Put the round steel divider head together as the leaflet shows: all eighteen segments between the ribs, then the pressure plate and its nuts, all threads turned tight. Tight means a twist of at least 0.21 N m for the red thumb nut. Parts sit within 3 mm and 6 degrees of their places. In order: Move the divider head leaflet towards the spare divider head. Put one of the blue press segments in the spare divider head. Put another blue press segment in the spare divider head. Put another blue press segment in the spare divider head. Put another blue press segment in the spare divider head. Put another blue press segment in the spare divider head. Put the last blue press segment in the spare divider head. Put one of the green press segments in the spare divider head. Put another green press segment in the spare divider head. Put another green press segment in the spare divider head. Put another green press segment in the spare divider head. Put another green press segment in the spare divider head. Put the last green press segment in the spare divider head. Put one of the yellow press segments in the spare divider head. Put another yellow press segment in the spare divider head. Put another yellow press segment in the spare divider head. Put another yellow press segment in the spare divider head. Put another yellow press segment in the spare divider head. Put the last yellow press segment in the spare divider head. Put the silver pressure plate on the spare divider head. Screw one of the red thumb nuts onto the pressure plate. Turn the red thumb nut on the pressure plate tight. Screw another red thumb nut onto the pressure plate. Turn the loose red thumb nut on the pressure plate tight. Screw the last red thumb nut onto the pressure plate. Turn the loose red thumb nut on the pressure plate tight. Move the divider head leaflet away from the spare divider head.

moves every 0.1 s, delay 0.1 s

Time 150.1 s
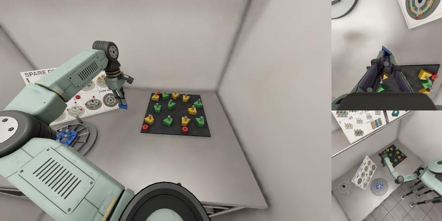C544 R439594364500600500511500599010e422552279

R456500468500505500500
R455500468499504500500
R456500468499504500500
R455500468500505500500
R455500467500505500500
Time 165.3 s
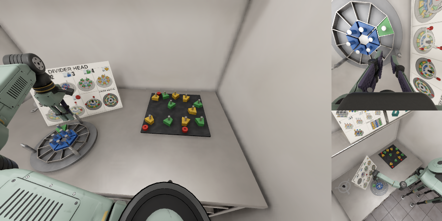C544 R383599343499600500474500597021e416554260

R553499519
R551500519
R552500520
R553500520
R552500519
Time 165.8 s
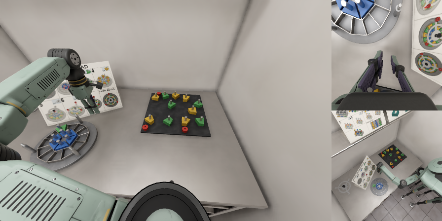C544 R411598354499600500474500597021e418550265

R554500519
R552500519
R551500519
R552500519
R554500519
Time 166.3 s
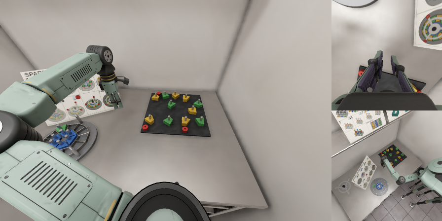C544 R438598364499600500474500597021e423547276

R553500519
R552500519
R553500520
R552500519
R552500519e523504532
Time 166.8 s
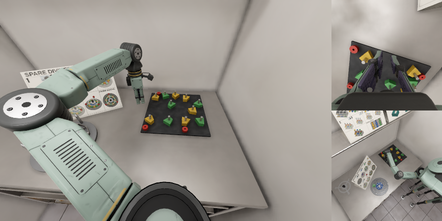C544 R466598374499600500474500597021e432546292

R552501519e524510533
R552502519e527509533
R552503519
R551504519
R544508516
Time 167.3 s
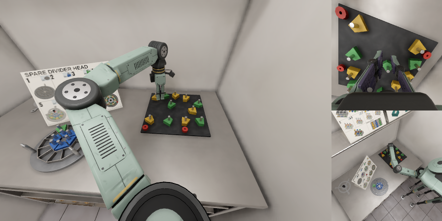C544 R494598385500600499474500597021e446549309

R534511512
R518513507
R506514502
R500509500
hold
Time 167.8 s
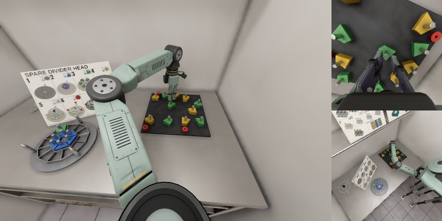C544 R508604390499600500474500597021e456552317

hold
R500508500
R500516500
R499519500
R500516500
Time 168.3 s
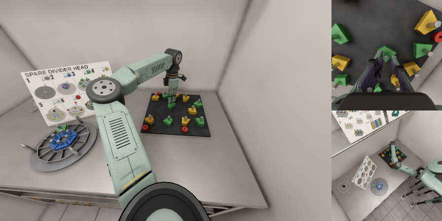C544 R508609390500600500474500597021e455555317

R500512500
R500508500
hold
hold
R500500500500500500486
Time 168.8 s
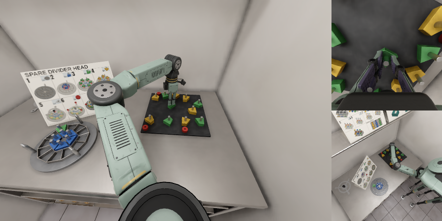C544 R508614390500600500474500597021e454556318

hold
hold
hold
hold
hold
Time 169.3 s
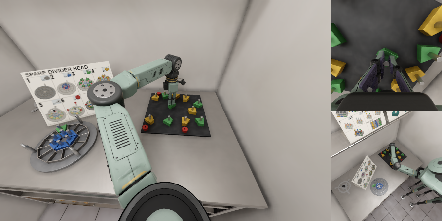C544 R508614390500600500474500597011e454556318

hold
hold
R497492498
R491484495500501500500
R478479487500503500500
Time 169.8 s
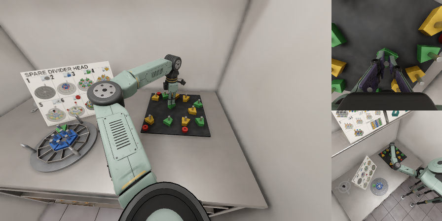C544 R508613390500600500474500597011e454556317

R465480480500505500500
R456485476500507499500
R453490474499508500500
R451494472499509500500
R451496472499511500500
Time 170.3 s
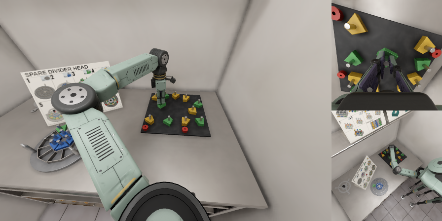C544 R490604379500600501484499599011e440552304

R451498472499512500500
R452499472499512500500
R450500472499512500500
R450500472499512500500
R451500472500513501500
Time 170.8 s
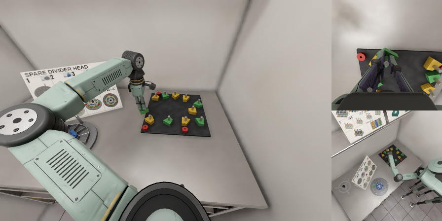C544 R461603363501600500507500600011e422554280

R451500473500513501500
R452500473499513500500
R451500472499513500500
R450500472500513500500
R451500473500512501500
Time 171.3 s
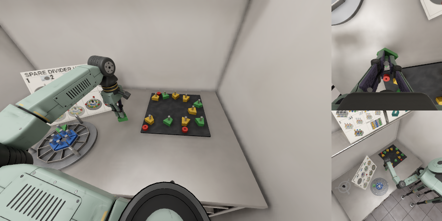C544 R436603348501600500531499595011e414559259

R451500473499511501500
R452500473499510500500e497502470
R451501472500510500500e500492468
R453501473500509501500e501492473
R457502476500507501500e501497477
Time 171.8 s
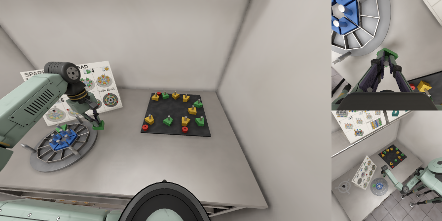C544 R413603335501600500547499588011e413559246

R465503480500505500500e500503483
R474504486500504500500
R484504491
R493503496
hold
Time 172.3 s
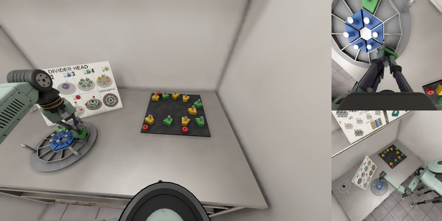C544 R395605325501600500555499584011e413560238

hold
hold
R500502500500501501500
R500504500500502500500
R500506500500502500500
R500506500500502500500
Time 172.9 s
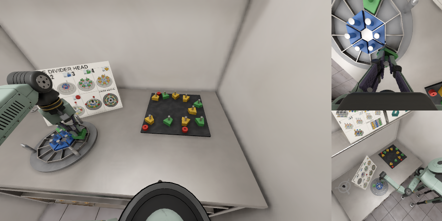C544 R395606325500600500556500583011e413560237

R500506500
R499505500
R499505500
R500505500
R501505500
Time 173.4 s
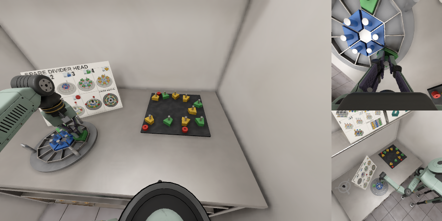C544 R395609325500600500558500582011e412562237

R500505500
R500505500
R500504500
R500503500
R500503500500500500510
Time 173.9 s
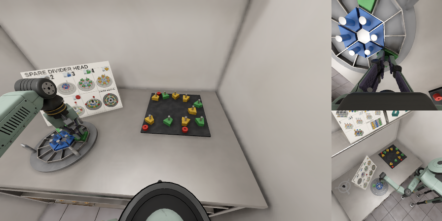C544 R395612325500600500558500582011e412563237

hold
hold
hold
hold
hold
R500491500
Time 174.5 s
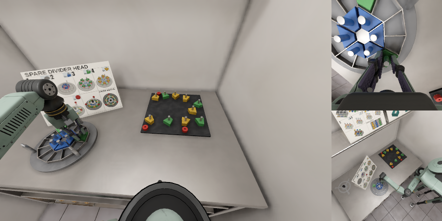C544 R395613325500600500558500582021e412564237

R500481500
R500466500
R504460501
R522470506
R542489511500499500500
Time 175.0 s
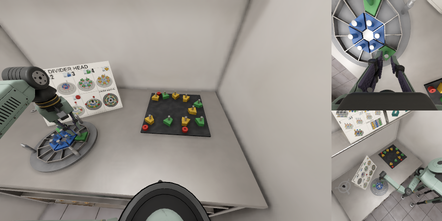C544 R396600325500600500558500582021e413558238

R553499514499498500500
R554500514
R554500514500498499500
R553500514
R553500514500498499500
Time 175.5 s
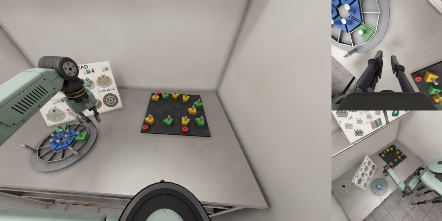C544 R421597332499600500555500583021e414554244

R553500513500498500500
R553500513500498500500
R553500514500498499500e507489527
R554500514500498499500e509488529
R554500514500497499500e511489531
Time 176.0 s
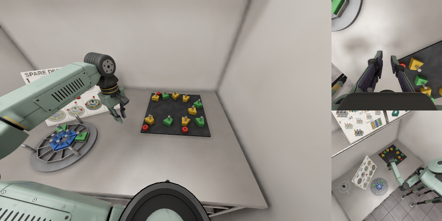C544 R449598339499600500552501585021e417549256

R552501514e509500535
R552501514500498499500e509508540
R552502514501498499500e513504540
R554503514501498500500
R553504513
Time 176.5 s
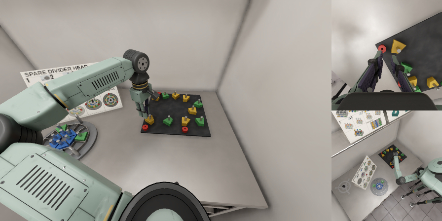C544 R480598348500600500548500587021e425546280

R551506513500499499500e520509542
R544509511500499499500e517516538
R535512509500499499500
R523512506
R512511503
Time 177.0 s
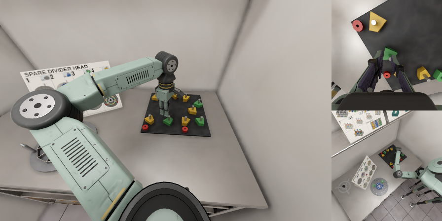C544 R503602354500600500547501588021e434550297

R503507501
hold
hold
hold
R500508500
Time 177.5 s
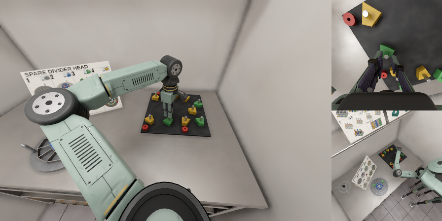C544 R505605354500600500547500588021e434551298

R500516500
R500519500
R500517500
R500513500
R500508500
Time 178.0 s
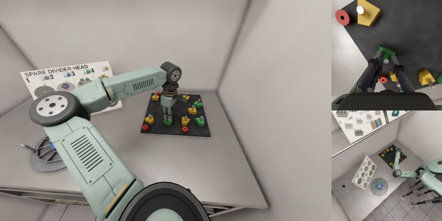C544 R505612354500600500547500588021e433554299

hold
hold
R500500500500500500486
hold
hold
